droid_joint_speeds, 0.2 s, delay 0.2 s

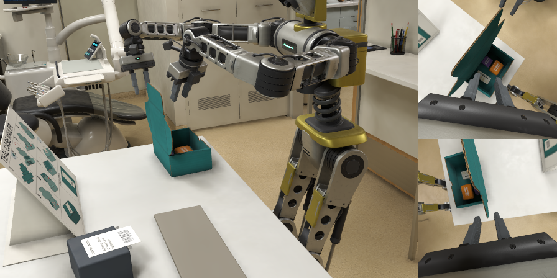R joints 92 26 -80 51 103 -95 -70, 578 -165 1070, -7 31 -95, 99 14 -3, 29. L joints 90 36 -76 101 91 -74 6, 483 43 1098, 23 -43 -87, -87 -50 2, 33. Torso joints 452. Base. Camera 700 1446 1502, -19 -91 -36, -97 23 -5

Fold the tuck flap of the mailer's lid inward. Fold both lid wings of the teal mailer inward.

[0.00, 0.00, 0.00, 0.01, 0.00, 0.00, 0.01, 0.74, 0.00, -0.10, 0.18, -0.44, 0.37, -0.28, -0.98, 0.74, 0.000, 0.000, 0.000, 0.00]
